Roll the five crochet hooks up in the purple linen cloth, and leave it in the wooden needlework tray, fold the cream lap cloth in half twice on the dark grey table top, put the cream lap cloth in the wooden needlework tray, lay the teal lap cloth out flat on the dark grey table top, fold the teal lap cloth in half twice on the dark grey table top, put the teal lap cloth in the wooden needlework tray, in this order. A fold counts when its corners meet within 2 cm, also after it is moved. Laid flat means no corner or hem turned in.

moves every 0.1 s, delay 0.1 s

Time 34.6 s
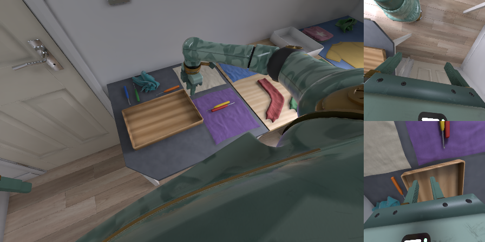C560 R513634369500600500537500407030e573566332 L399591256500600500406500465110e370539190 E469559

Re504509504 L500514500e499516501
Re505509505 L500516500e498518501
Re505509505 L500517499e498519501
Re504510505 L501518499e498520501
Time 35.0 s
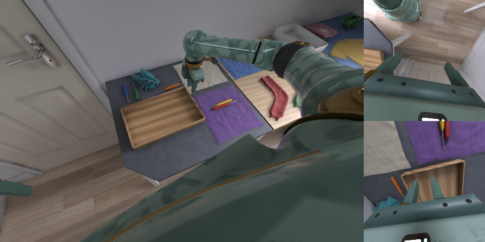C560 R515627367500600500537500407030e576563332 L400590255500600500406500465110e370539188 E469559

Re504511505 L501520500e498521502
R500499500e504511506 L500521500e498522502
R500499500e504512506 L500521500e498522502
Re504512506 L500522499e498522502
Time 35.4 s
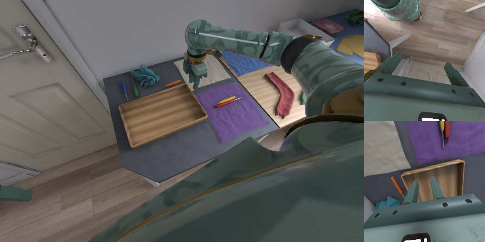C560 R516617364500600500537500407030e580559332 L402591252500600500406500465110e371540186 E469559

R500499500500500501500e504512506 L500522499e498523501
Re503512506 L500522500e497523502
R500499499500500500500e502512506 L500522500e497522502
Re501511507 L500522500e497522502
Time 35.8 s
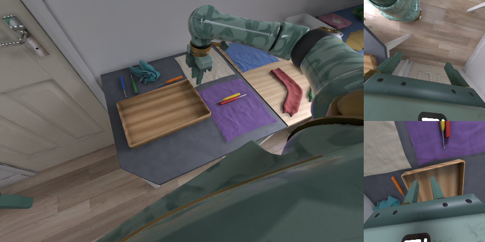C560 R518609361500600500537500407030e583554331 L403591249500600500406500465110e372539183 E469559

Re501512507 L501522499e497523502
R500500500e501512507 L500521499e497523502
Re501512507 L500522500499500499500e497523503
Re500512507 L500522501e496522505
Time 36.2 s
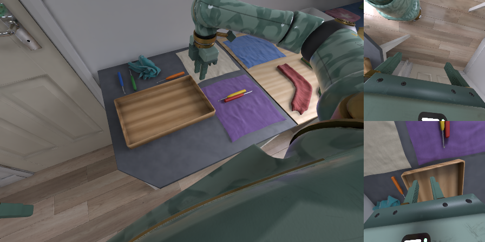C560 R520599357500600500537500407030e586549330 L405590245500600500406500465110e373539180 E469559

Re500511506 L499522502498500499500e496521506
Re500510505 L499522501498500499500e497520506
Re500508505 L499521501498500499500e497518505
Re500508505 L499518501498500499500e497516505
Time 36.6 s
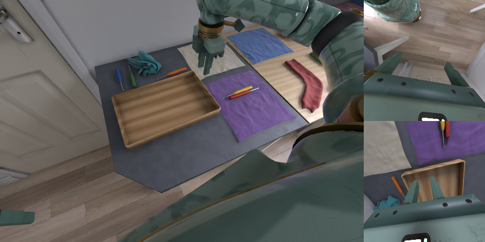C560 R522590354500600500537500407030e589545329 L407591242501600498406500465110e374540178 E469559

Re500507504 L499516502e497514505
R500501500e500506503 L499514501499500499500e498512504
Re500505503 L500512500e498511503
L500510500499500500500e498509502
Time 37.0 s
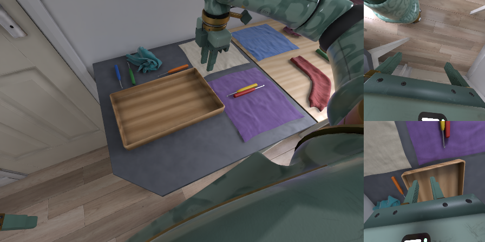C560 R524584351500600500537500407030e591542328 L408593240503600495406501465110e374540178 E469559

L500507500499500500500e499506503
L500504500e499503501
hold
hold
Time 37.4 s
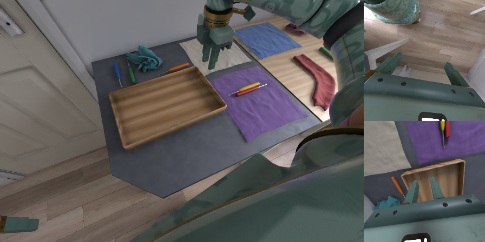C560 R524581350500600500537500407030e591541327 L409593239503600494406501465110e374540178 E469559

hold
R499500500
R494501505
R488502512500499500500
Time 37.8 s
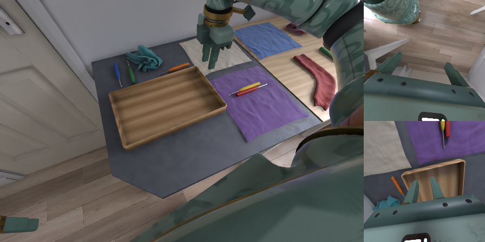C560 R524581350500600500537500407030e591541328 L409593239503600494406501465110e374540177 E469559

R481502518
R476502522500498500500
R474503525
R474503525500498500500
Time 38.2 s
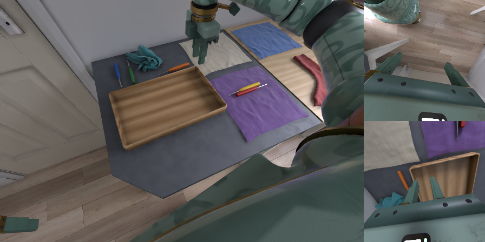C560 R515582359500600499539499408030e582542331 L409593239503600494406501465110e374540177 E469559

R474503525501498500500
R474503524501498500500
R476506521
R481510517501499501500
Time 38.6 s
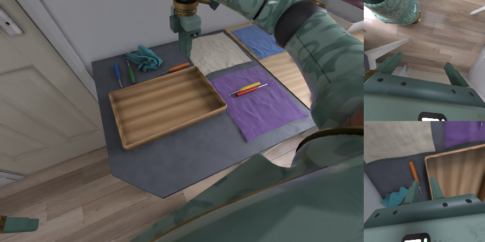C560 R504584370500600499542499409030e567543335 L409593239503600494406501465110e374540177 E469559

R487514512501499501500
R492517507
R495516504
R496512502
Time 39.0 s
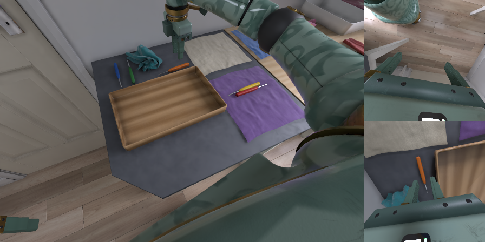C560 R499590375500600499543500410030e559547336 L409593239503600494406501465110e374540177 E469559

R498507501
hold
hold
hold
hold
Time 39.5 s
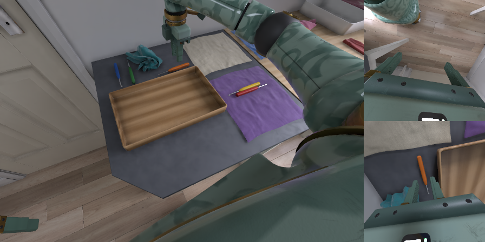C560 R498593375500600500543500410030e558549336 L409593239503600494406501465110e374540177 E469559

R500503500e498506499
R499508500
R498512500
R498514501
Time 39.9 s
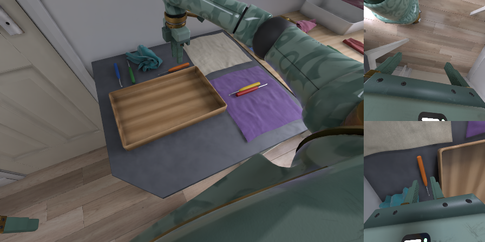C560 R498595375500600500543500410030e557551335 L409593239503600494406501465110e374540177 E469559

R498515501
R498514501
R499512500500500499500
R499509500
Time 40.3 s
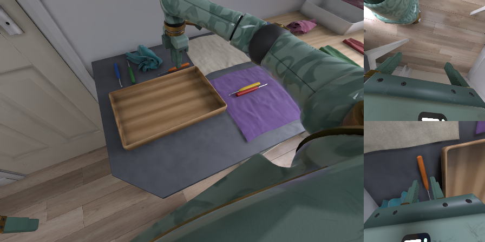C560 R497602376500600500543500410030e556554334 L409593239503600494406501465110e374540177 E469559

R500505500
hold
hold
hold
hold
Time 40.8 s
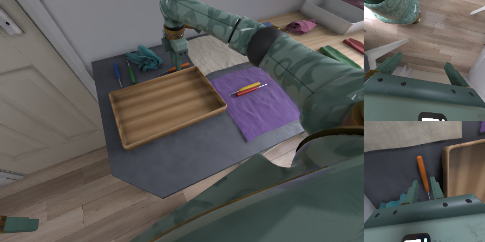C560 R497604376500600500543500410030e555555334 L409593239503600494406501465110e374540177 E469559

hold
R500499499
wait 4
R501501500
R500502500
R500503500
R500503500
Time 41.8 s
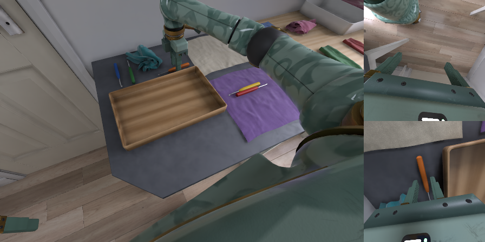C560 R497604376500600500543500410030e555555334 L409593239503600494406501465110e374540177 E469559

R500503499
R500504499
R500504500
R501503500
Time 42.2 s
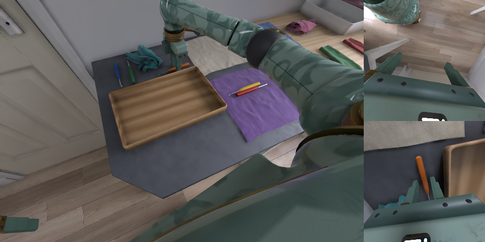C560 R497606376500600500543500410030e555556334 L409593239503600494406501465110e374540178 E469559

R501503500
R500503500
R500499500
hold
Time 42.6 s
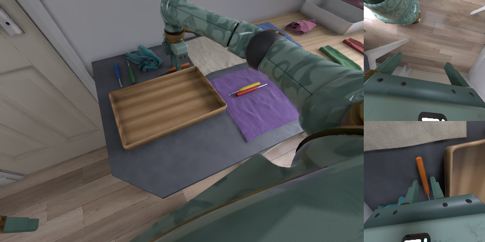C560 R497607376500600500543500410030e555557334 L409593239503600494406501465110e374540178 E469559

hold
hold
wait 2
R500499499500500501477
R500498499
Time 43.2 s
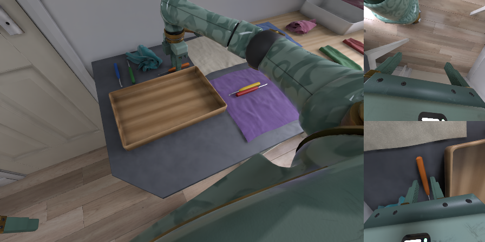C560 R497607376500600500543500410030e555557334 L409593239503600494406501465110e374540177 E469559

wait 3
R501499500500500500495
hold
hold
R500499499
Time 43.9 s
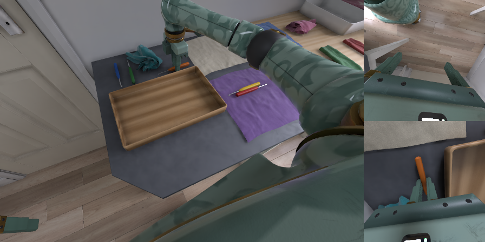C560 R497606376500600500543500410012e555557334 L409593239503600494406501465110e374540177 E469559

hold
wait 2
R500492500
R500484500
R500476499
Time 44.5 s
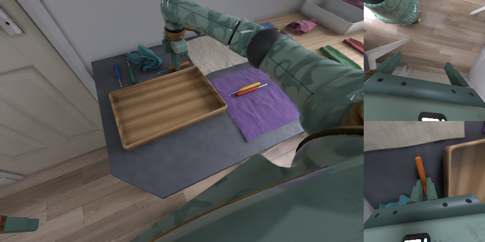C560 R497604376499600500543500410012e555556334 L409593239503600494406501465110e374540177 E469559

R501472499
R504471498
R509474496500500499500
R518481491
